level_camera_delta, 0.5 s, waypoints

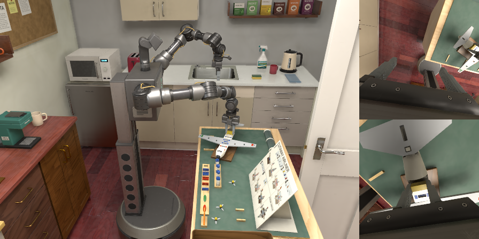R 320 972 1671, 0 100 0, 92 0 -39, 35. L 269 696 2027, 0 100 0, -6 0 -100, 110. Base. Camera 1080, -1 46 89, 100 2 0

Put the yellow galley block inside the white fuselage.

R497511500500500501494 L500500500 B500500500
